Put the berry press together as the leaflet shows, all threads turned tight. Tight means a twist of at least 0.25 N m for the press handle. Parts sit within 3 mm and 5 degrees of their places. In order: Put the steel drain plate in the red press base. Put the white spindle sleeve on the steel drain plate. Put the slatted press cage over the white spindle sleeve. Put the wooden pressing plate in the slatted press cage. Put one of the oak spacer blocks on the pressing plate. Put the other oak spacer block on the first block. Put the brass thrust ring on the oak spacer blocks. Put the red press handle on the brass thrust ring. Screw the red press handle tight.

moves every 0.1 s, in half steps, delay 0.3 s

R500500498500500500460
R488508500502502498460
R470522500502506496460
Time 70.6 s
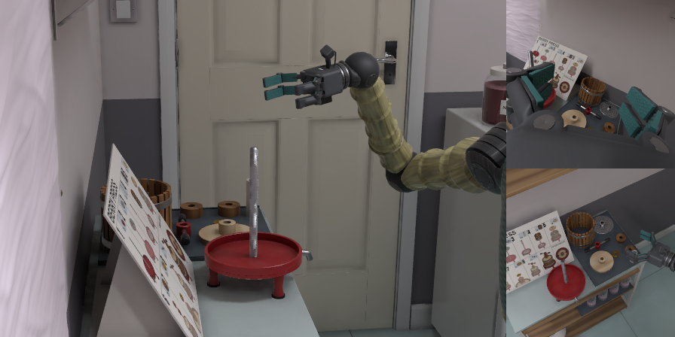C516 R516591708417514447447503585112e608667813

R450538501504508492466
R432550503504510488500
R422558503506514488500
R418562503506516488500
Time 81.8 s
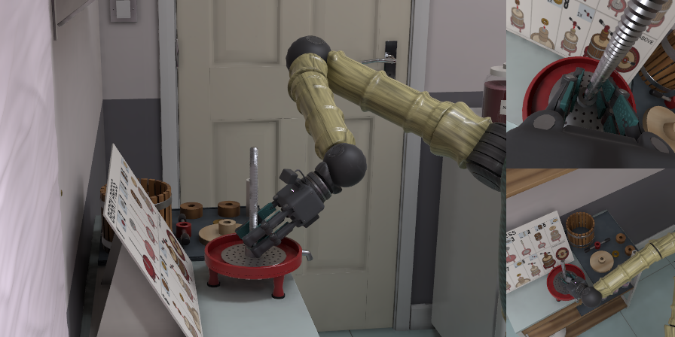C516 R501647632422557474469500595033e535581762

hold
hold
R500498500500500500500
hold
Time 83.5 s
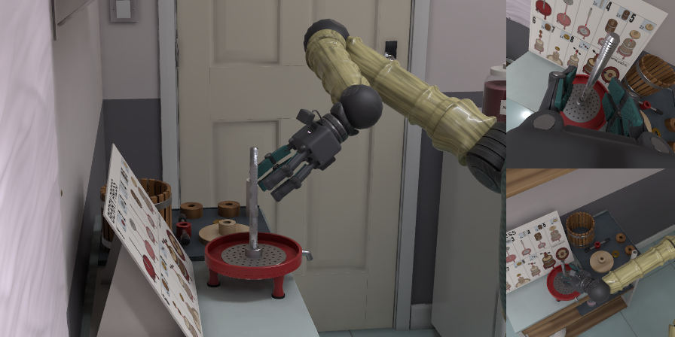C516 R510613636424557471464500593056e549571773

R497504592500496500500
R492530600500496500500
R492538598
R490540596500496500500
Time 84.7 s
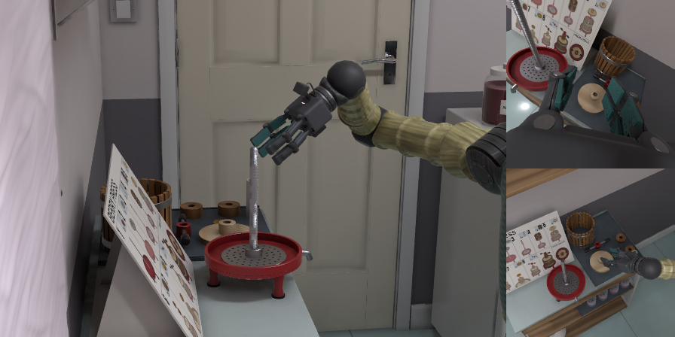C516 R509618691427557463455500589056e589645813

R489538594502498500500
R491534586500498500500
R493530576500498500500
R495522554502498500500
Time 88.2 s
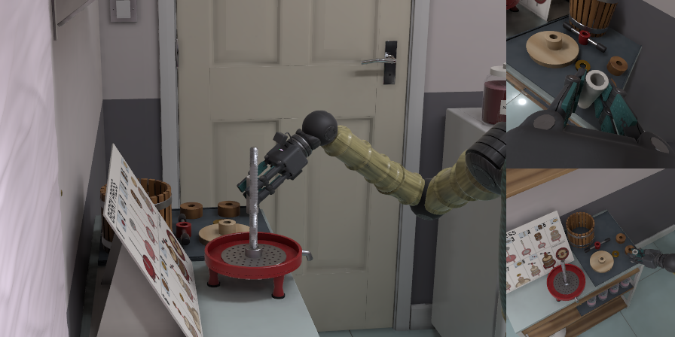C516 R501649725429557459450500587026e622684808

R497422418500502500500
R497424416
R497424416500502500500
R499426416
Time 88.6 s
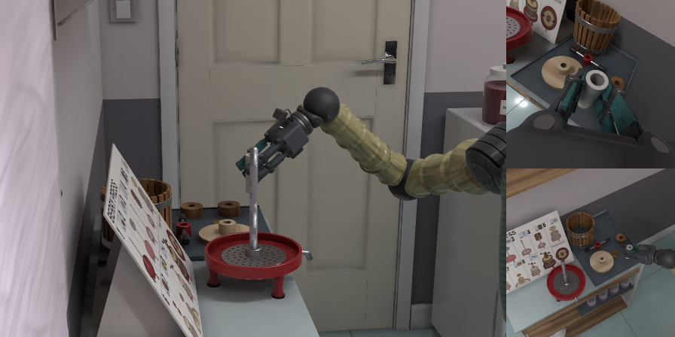C516 R500633712428558461453500588026e604667812

R499426414500502502500
R497424416498504502500
R497424416
R497426414500502500500
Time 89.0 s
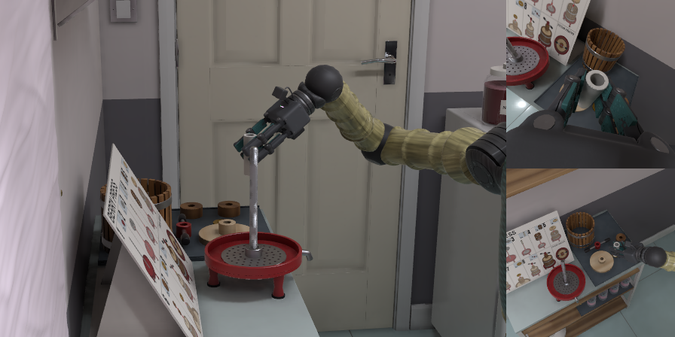C516 R499617693427558463454500589026e585640812

R497426414500502500500
R497426414500502500500e445372449
R499426416500502500500e449384443
R499434424500502500500
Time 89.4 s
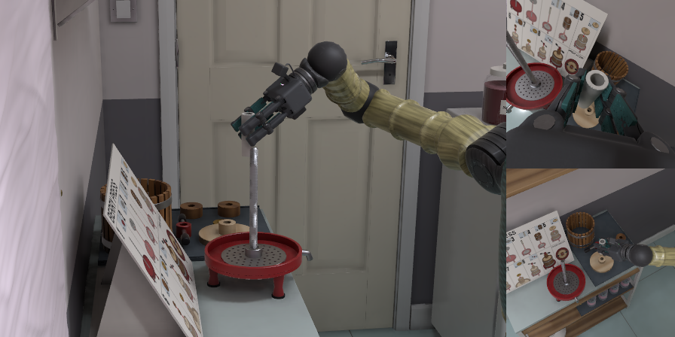C516 R498601675426558465457500590026e571608805

R499438432498502502500
R499454450
R498472470
R500486486500500500500
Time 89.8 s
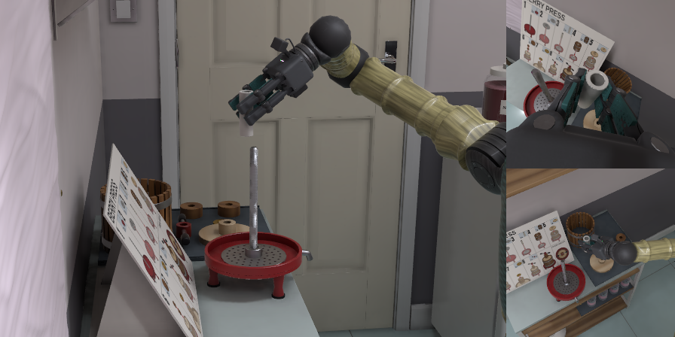C516 R498586659426558466459500591026e562585792

hold
hold
R500498500
hold
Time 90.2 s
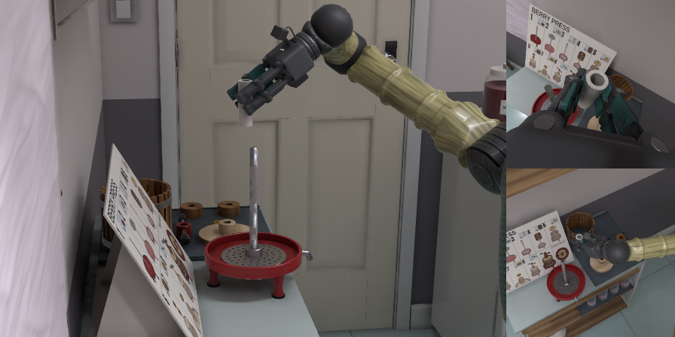C516 R497582654425557466459500591026e560580789

hold
hold
R506500478
R509502456
R513500436
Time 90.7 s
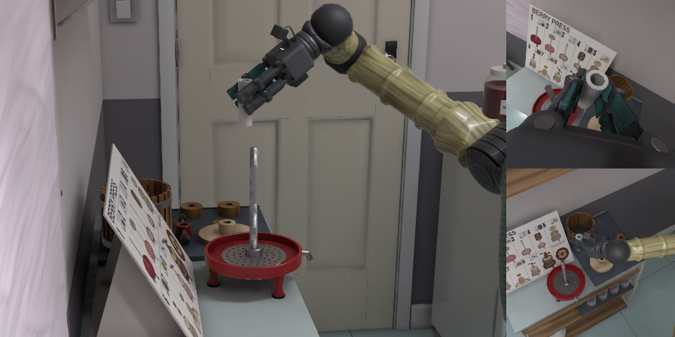C516 R497582654425557466459500591026e560580789

R515500426
R515502428
R513506438
R509510460
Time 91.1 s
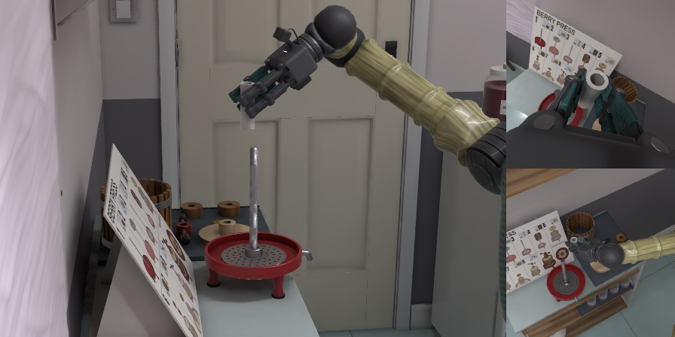C516 R499582644425557466459500591026e556569779

R506516480
R502520492
R500522496
R502522498
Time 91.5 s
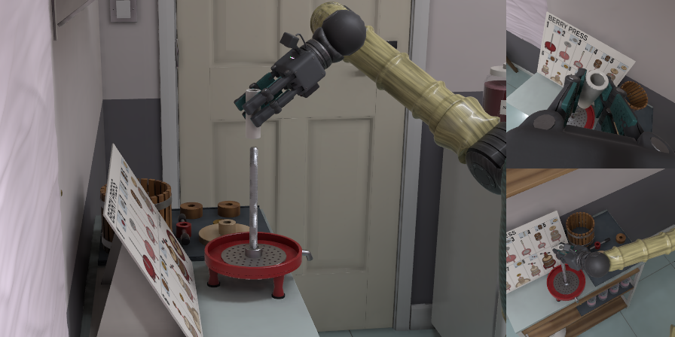C516 R501584633425557467459500591026e553563772

R502528500
R502546500
R500566500
R500582500e480532502
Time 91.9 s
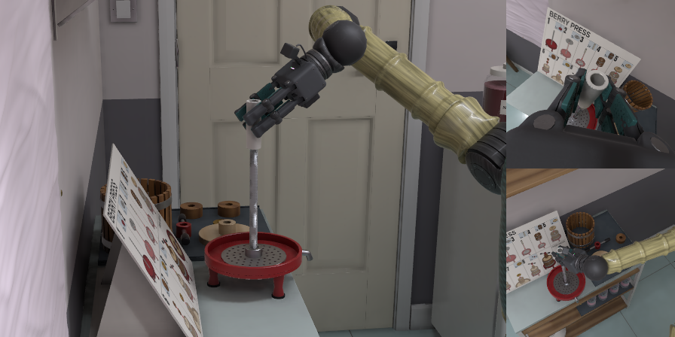C516 R502589632425557466459500591026e552564772

R502592498e476536500
R502598498e478536498
R502598500
R502594500
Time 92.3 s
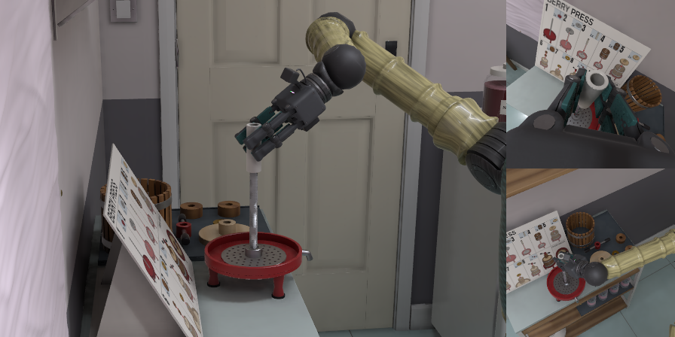C516 R501604632425557466459500591026e548571772

R502590500
R502578500
R502560498
R502540498
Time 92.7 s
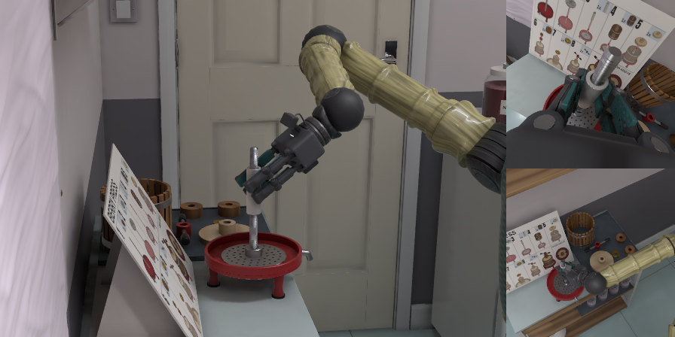C516 R501625632425557466459500591026e543578771

R502524500
R502510500
hold
hold
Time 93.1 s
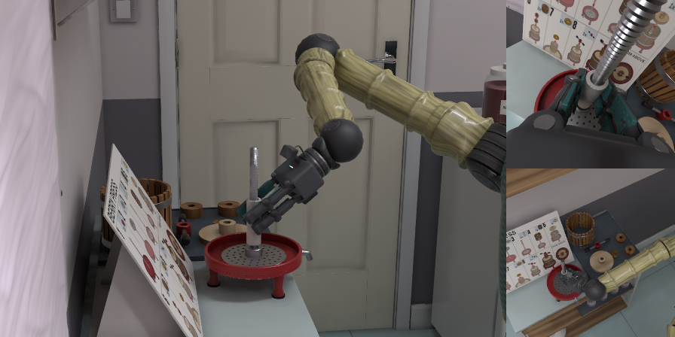C516 R501637632425557466459500591026e541581770

R502500498500500500528
hold
hold
hold
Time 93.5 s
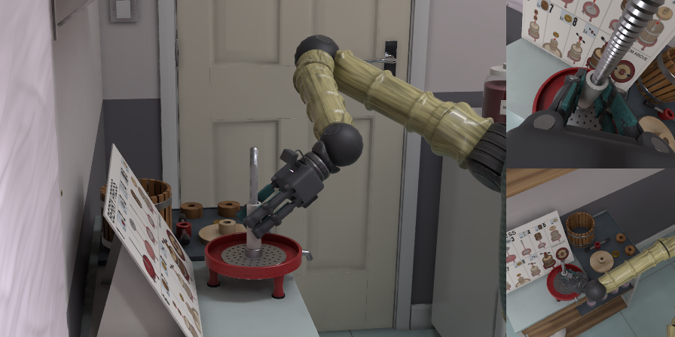C516 R501638632425557466459500591026e541581770

hold
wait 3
R518482508502502496500
R538464517502502492500
R556444525504502492500
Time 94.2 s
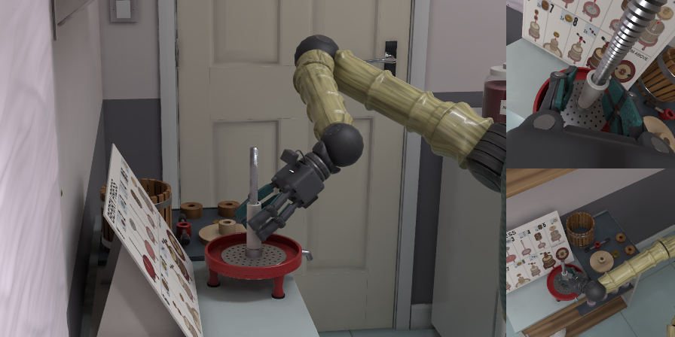C516 R501638632425557466459500591054e541581770

R565434531504504488488
R547430543506506484500
R521432554506508482500e541502545
R473452562506508484500e533526547
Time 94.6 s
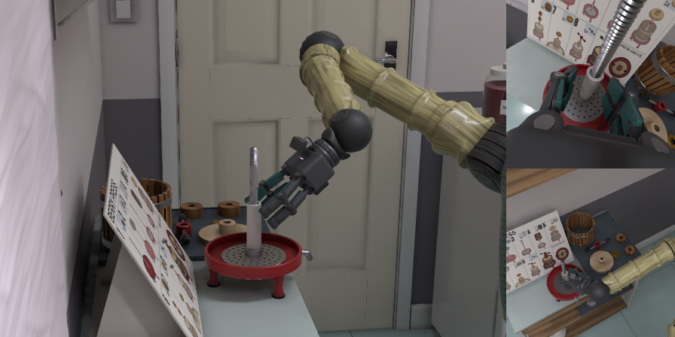C516 R510629637428561469460500592054e547577775

R429472563506506486500e525538544
R407484563506504486500e519540536
R405488562506506486500e512532528
R405488560506506488500e506524516
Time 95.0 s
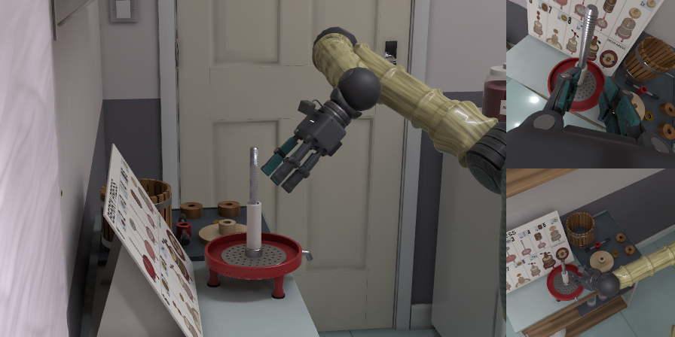C516 R511617648434571474465501594042e555581785

R405488558506506490500
R405488560504506490500
R405488560504506488500
R405488560506506488500
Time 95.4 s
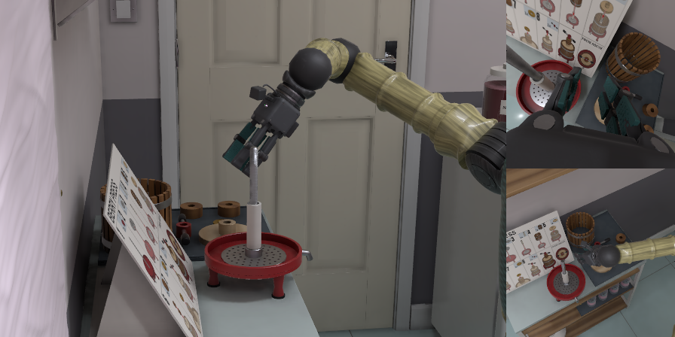C516 R490614662441578479468502595042e556587789

R407488557506506490500
R407490557504506490500
R407494557504506490500
R405504558506506490500
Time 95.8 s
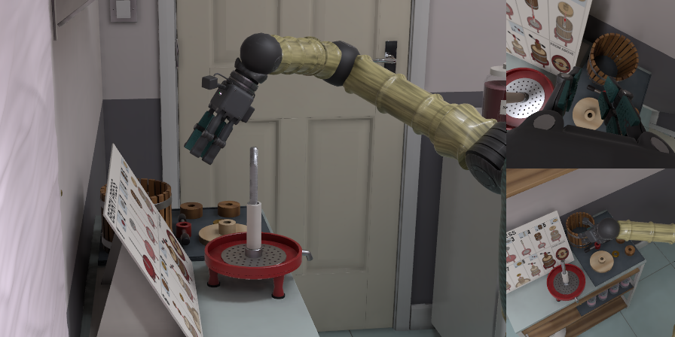C516 R469612675449584483472502596042e555587788

R409516555506506488500
R423536547506506486500
R443550533508506488500
R466548519506504490500e478506480
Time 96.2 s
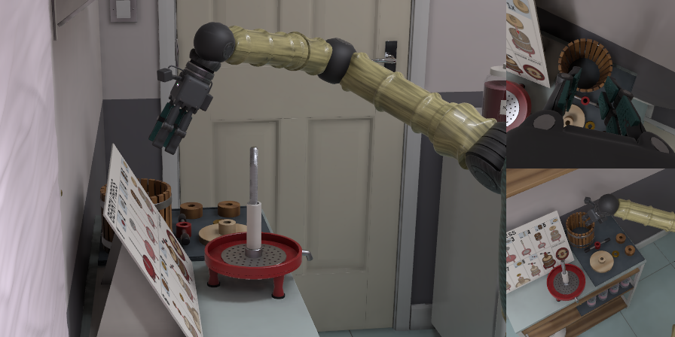C516 R449612688456589487476502597042e551584783

R486536504504504494500
R498520500
R500506498
R502500498500500500500
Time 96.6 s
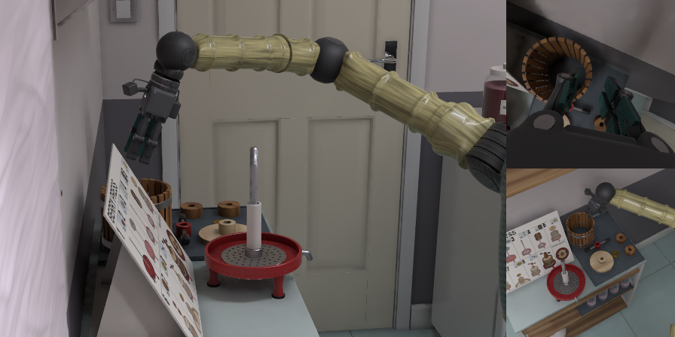C516 R438621694465593492479501598042e547585779

hold
hold
hold
R502518498
R500538494
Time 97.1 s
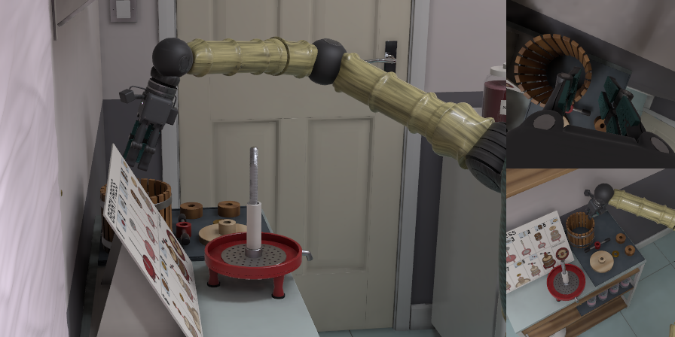C516 R438623694465594493480500598042e547585779

R498552494
R496554494
R496548494
R496538496
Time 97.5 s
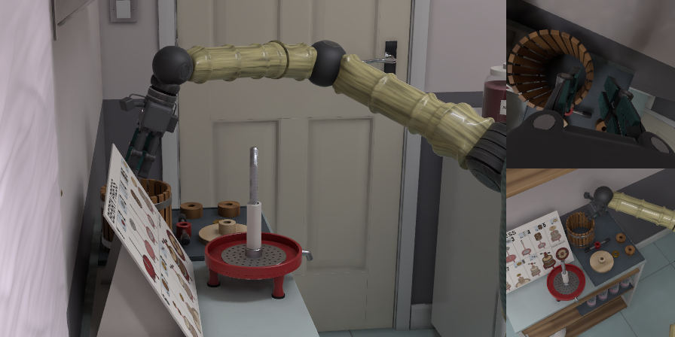C516 R438630693466594493480500598042e546587779

R496526498
R498520500
R500510498
R500502498
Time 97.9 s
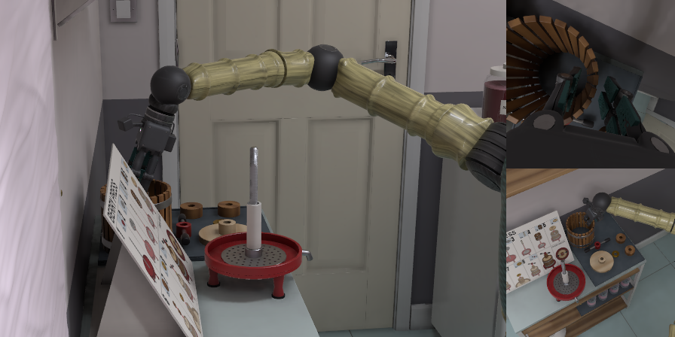C516 R436639693465594493480500598042e545589779

hold
R502498498500500500460
R502498498500500500460
R500498500500500500460
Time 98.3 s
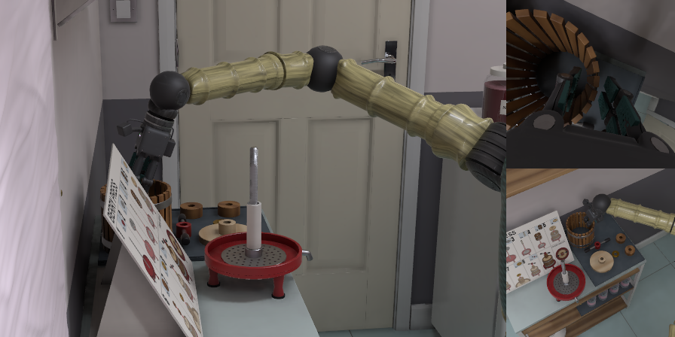C516 R436641693465594493480500598042e545589779

R500498500500500500474
hold
hold
hold
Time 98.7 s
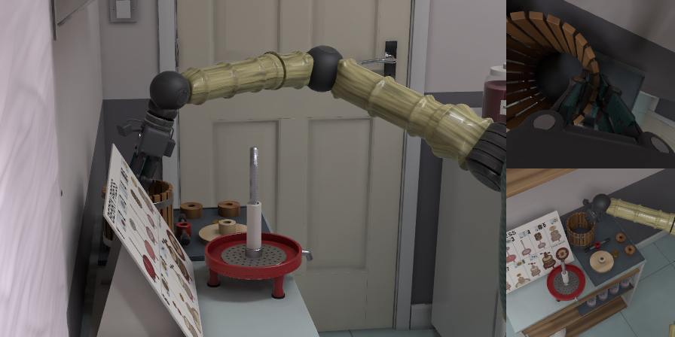C516 R436641693466594493480500598016e545589778

hold
R504472498
R510444500
R526416502498498500500
R544402503500496500500
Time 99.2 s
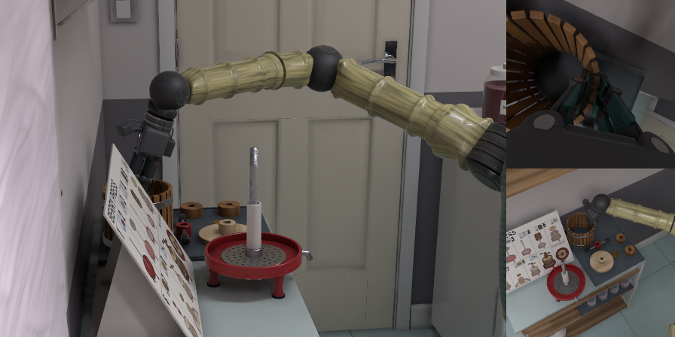C516 R436641693466594493480499598016e545589778

R560400503500494500500
R566402503498494500500
R568404501498494500500
R570406495498494498500e522494518
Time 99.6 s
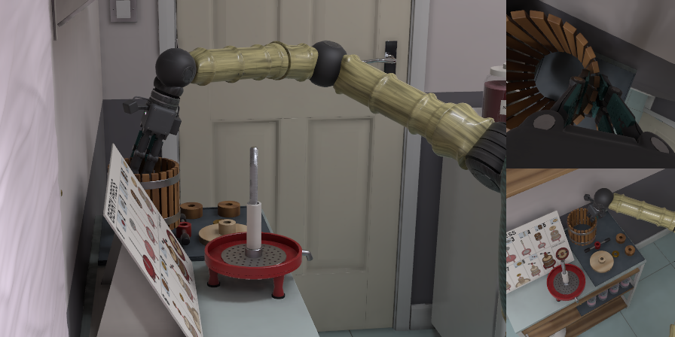C516 R443623694465594493477499597016e550585782

R572406485498494498500
R572408479498496500500
R572410471498494500500
R571412463500494498500
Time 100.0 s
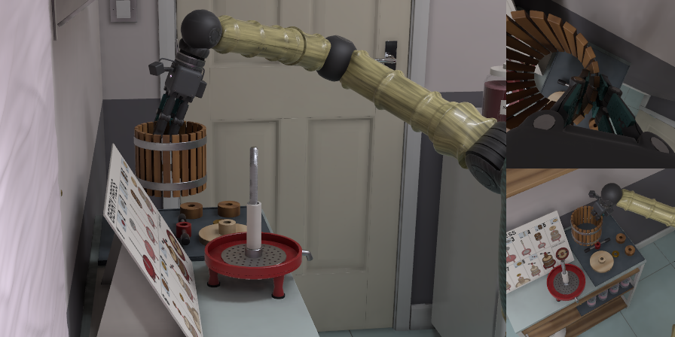C516 R457603693466594491472499596016e555583785

R571416455500494498500
R571420449498494500500
R569420441498494500500
R565428435498494498500
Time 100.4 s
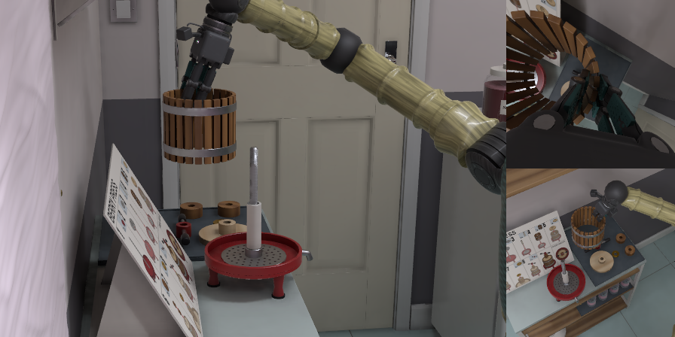C516 R472585687466594490468499595016e557575784

R557444417498494498500
R548462403498494500500
R536486395498494500500e479456444
R528510396498492500500
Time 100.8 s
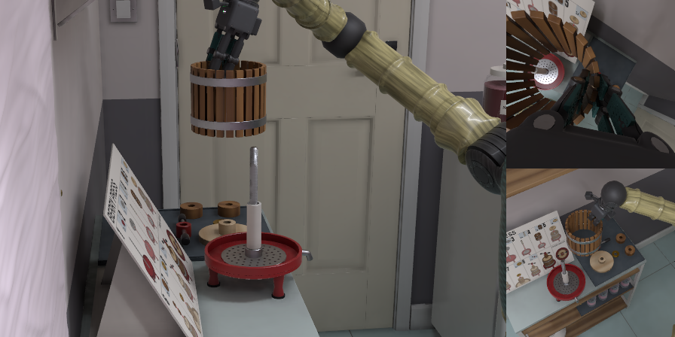C516 R487570675467594488464499593016e557564777

R519550418
R511582448
R506604476498498498500
R504612494
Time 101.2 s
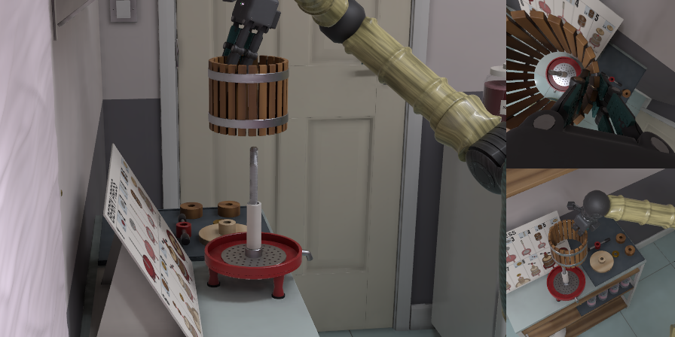C516 R494569653467593487460499592016e553556766

R502616500
R504610500
R504602500e486546518
R502588500
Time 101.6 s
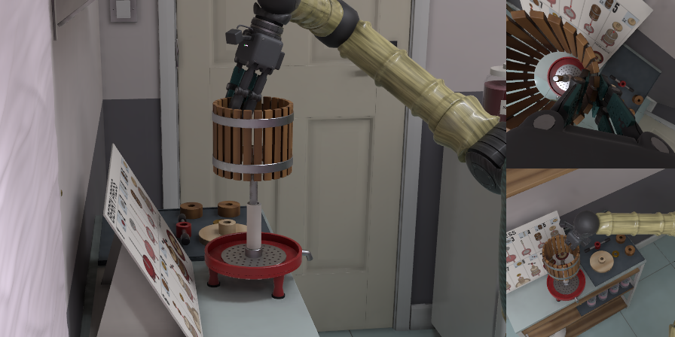C516 R494592648467593486459499591016e550563769

R502566500
R504540498
R504516498
R502502500
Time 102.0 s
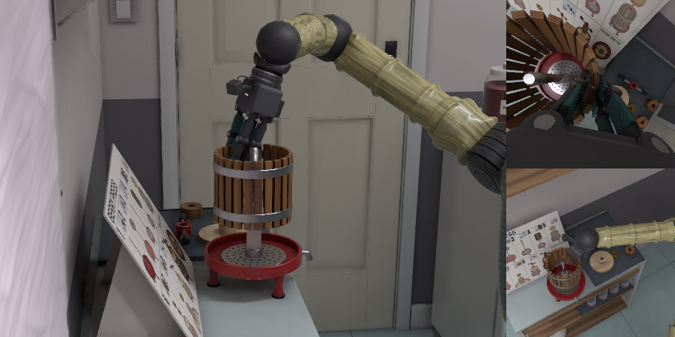C516 R494613649467593486459499591016e548571771

hold
hold
hold
R502516498
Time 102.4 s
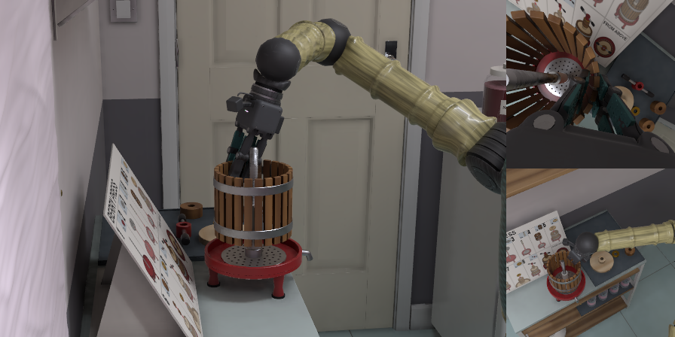C516 R495618648467594486459499591016e547572772

R502532496502500498500
R502534496
R502526496502500500500
R504520500500500500500
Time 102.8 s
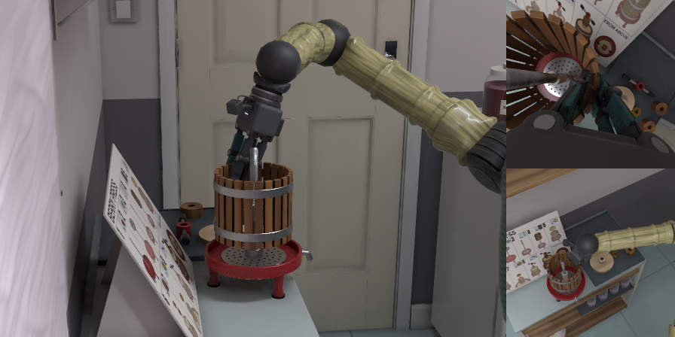C516 R495621648468594487459498591016e547572771

R502516500
R502516500
R502516498
hold
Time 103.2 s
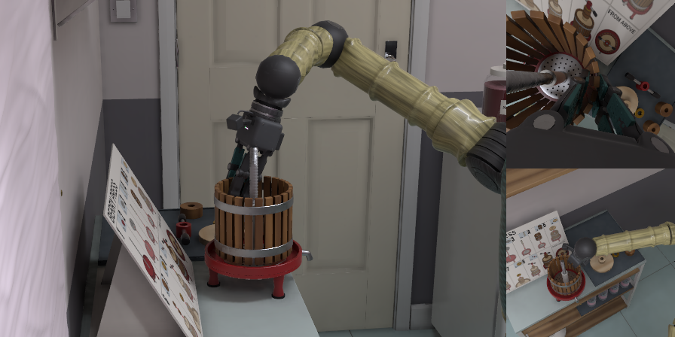C516 R495627648468594489459497591016e546573771

R502500500
hold
hold
R500500498500500500522
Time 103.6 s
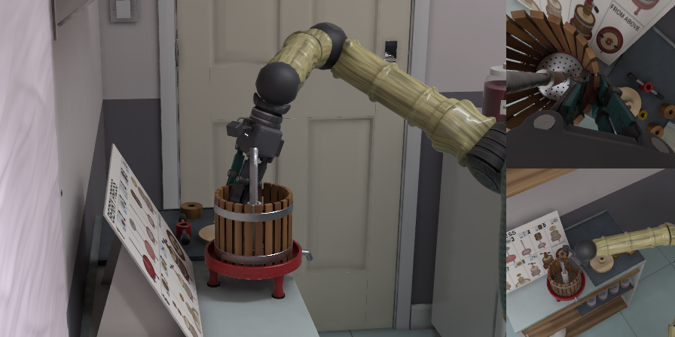C516 R495629648468594488459497591016e545574771

hold
hold
hold
R502500500
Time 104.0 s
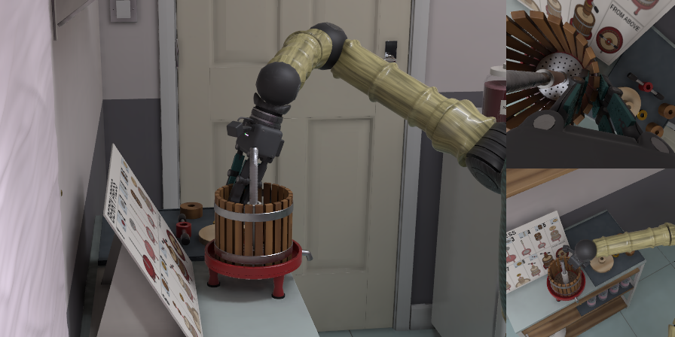C516 R495629648467594488459497591034e545574771

hold
hold
hold
R500476500500502500500
R500450500500504500500
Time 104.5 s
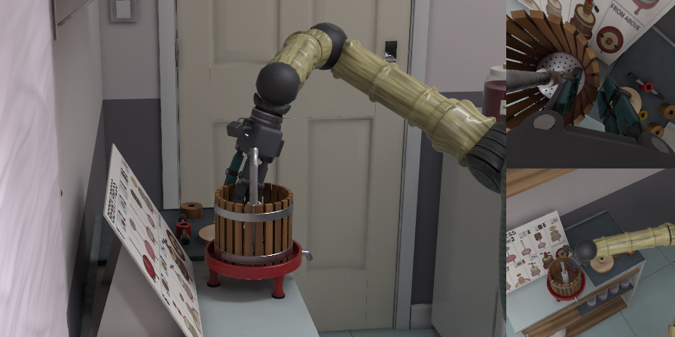C516 R495629648468594488459497591038e545574771

R502424498500506498500
R500414502500508498528e508476494
R493432532500510498500
R485466564500512498500
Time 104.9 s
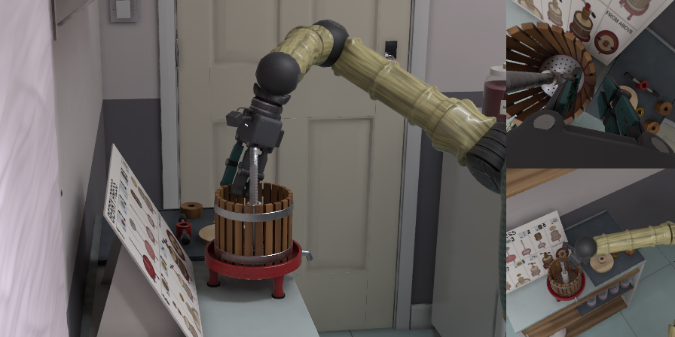C516 R495620648468594489462498592038e547570770

R481506584500512498500
R481536586500510498500
R483552586500508498500
R483560582500508500500
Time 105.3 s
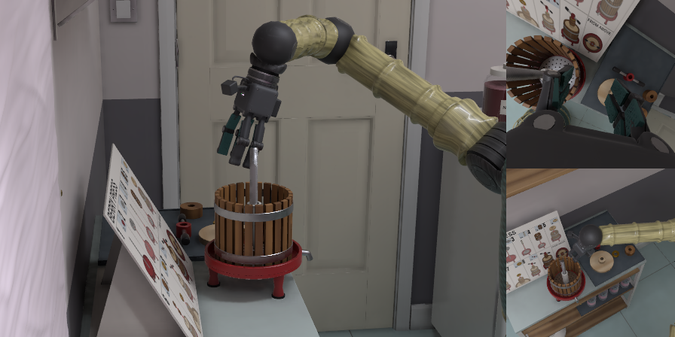C516 R492612660468594491469499595066e551574777

R483566576500510500500
R485574566502510498500
R489574548502508498500
R493570532500508498500
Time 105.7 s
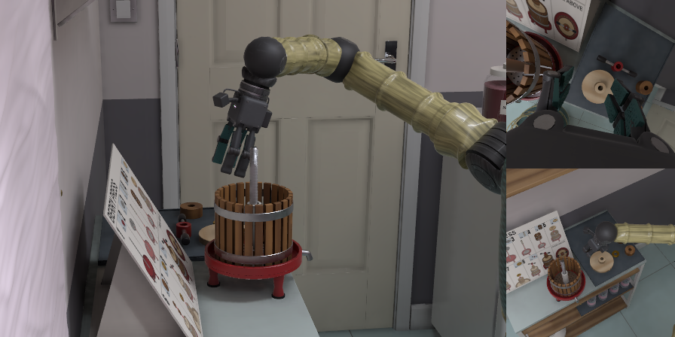C516 R488624678469595492475500597066e557589790

R496554516500506500500
R500534506500504500500
R502516500
R502506498
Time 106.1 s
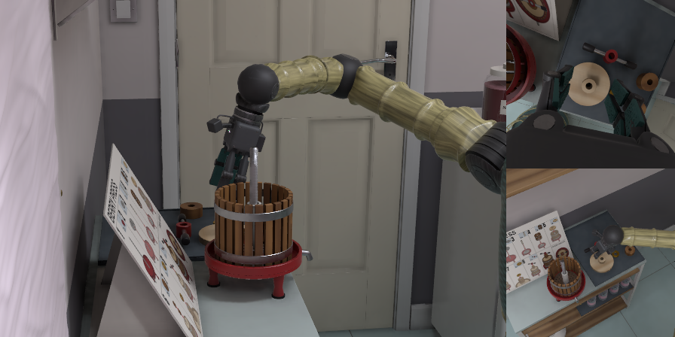C516 R486639686470595494481500598066e560598795

hold
hold
hold
R500524500
